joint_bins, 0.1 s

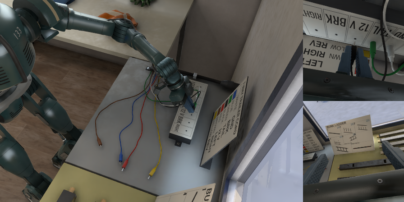R joints 8 64 58 116 -86 90 3, 370 -453 433, 89 30 -34, 28 -96 -9, 110. L joints 61 42 -58 78 -135 70 -139, 652 313 83, 55 9 -83, -16 99 0, 11. Torso joints 343. Base. Camera 806 -364 919, -28 58 -77, 87 48 4

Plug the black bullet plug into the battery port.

128 128 128 128 128 128 128 255 128 128 128 128 128 127 128 1 128 128 128 128
